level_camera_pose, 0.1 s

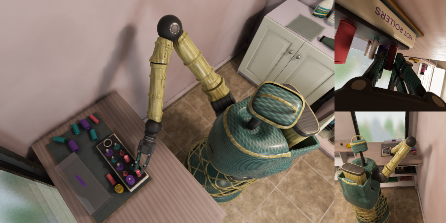R -108 1112 253, -29 42 -86, 95 0 -32, 22. Base. Camera 1212, 3 88 47, 100 -3 0
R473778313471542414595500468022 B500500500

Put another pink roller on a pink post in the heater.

R473778313471542414595500468035
